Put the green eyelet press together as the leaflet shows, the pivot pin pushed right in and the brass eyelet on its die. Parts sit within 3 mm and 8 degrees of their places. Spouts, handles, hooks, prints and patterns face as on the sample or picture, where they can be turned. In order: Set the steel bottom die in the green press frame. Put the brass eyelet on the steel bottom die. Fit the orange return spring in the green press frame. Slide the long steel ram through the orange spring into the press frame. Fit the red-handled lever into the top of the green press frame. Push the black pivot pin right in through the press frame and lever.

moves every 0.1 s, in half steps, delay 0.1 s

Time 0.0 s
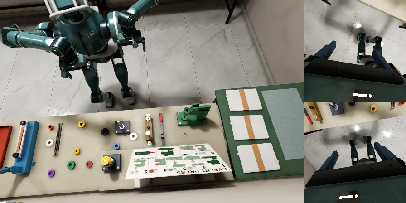C567 R403688367499600500402499482110e334647393 L464694407501600500402501483110e498657472

hold
B503497498
B512490492
B523482484
B531475478
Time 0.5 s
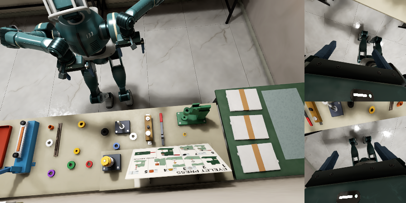C567 R400688364499600500401499484110e332647391 L462694403501600499401501484110e497657468

B535472475
B534473476
B528478481
B517485488
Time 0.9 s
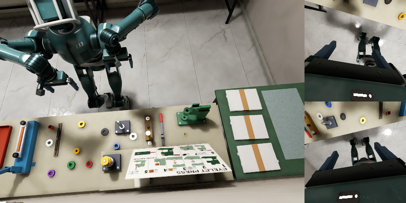C567 R382688345500600500400500491110e318647379 L447694379501600500400501491110e488657444

B506494495
hold
hold
hold
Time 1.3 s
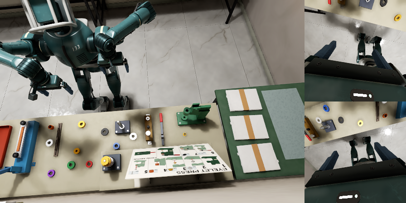C567 R379688342499600500400499493110e313648375 L444694376501600499400501493110e484657436

hold
hold
hold
L504508495497500500460
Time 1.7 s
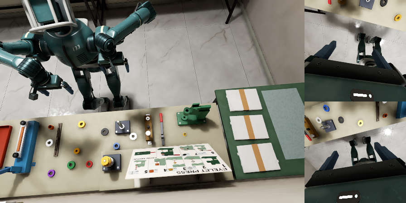C567 R379688342499600500400499493110e313647375 L444694376501600499400501493110e484657436

L507520485493500500460
L515540472487500499460
L524556464482500498460
L529572458476500497460
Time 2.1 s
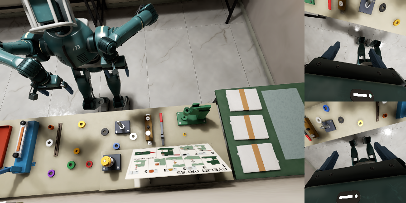C567 R379688342499600500400499493110e313647375 L446700371501600492400501493084e486660436

L533582457472500498465
L537586459472500498500
L538584464472500498500
L532572473474500498500
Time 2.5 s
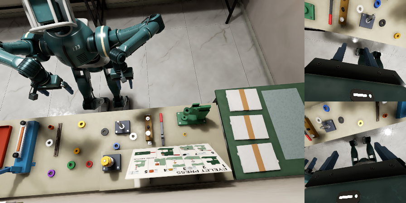C567 R379688342499600500400499493110e313647375 L453716363503597475400501493052e495675437

L527558479480500499500
L523552481482500498500
L526560477480500497500e494684485
L533570477479500498500e474660516
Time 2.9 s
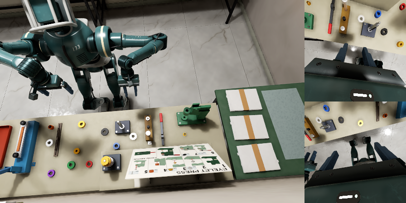C567 R379688342499600500400499493110e313647375 L460732357503590457400500493044e501707435

L541576478476498497500e459636543
L546582475473498497500
L548584471471498496500
L549582468471498496500e446572570
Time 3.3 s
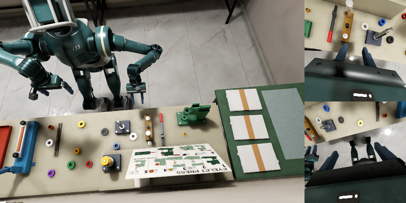C567 R379688342499600500400499493110e313647375 L467747352504582443400500493044e492739442

L546578468473498497500e467526565
L540568470476500497500e490494551
L532552475480500497500e499486533
L521536481486500498500e503488518
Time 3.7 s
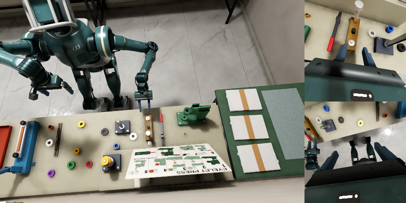C567 R379688342499600500400499493110e313647375 L477765344505568427400500493044e485747456

L512518489492500499500e503492508
L507508495
hold
hold
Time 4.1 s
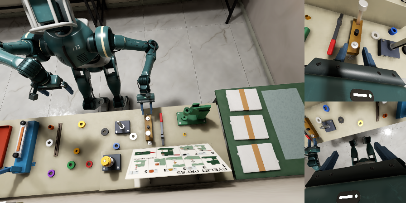C567 R379688342499600500400499493110e313648375 L480769342506564424400501493044e485746458

hold
L500506490e509492491
L502512482e516484484
L503522476e519478479
L503528473e522474475
